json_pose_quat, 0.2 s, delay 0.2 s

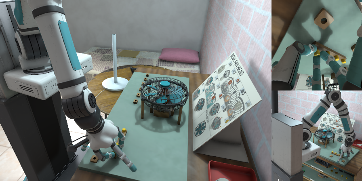R 473 -124 44, 18 29 -94, 6 95 31, 13, tips 0 -13 145, 111 -36 130, 8 12 146, -9 13 147, -100 -33 140. Base. Camera 731 -505 567, -35 78 -52, 91 41 0
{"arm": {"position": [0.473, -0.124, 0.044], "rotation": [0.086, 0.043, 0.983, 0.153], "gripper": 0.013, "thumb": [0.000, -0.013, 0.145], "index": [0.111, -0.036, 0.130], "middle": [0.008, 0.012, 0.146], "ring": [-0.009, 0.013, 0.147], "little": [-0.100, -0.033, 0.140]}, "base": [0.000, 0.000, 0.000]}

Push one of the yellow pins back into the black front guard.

{"arm": {"position": [0.472, -0.127, 0.041], "rotation": [0.086, 0.043, 0.983, 0.154], "gripper": 0.000, "thumb": [0.000, -0.012, 0.145], "middle": [0.007, 0.009, 0.145], "ring": [-0.006, 0.009, 0.145], "little": [-0.101, -0.033, 0.139]}}
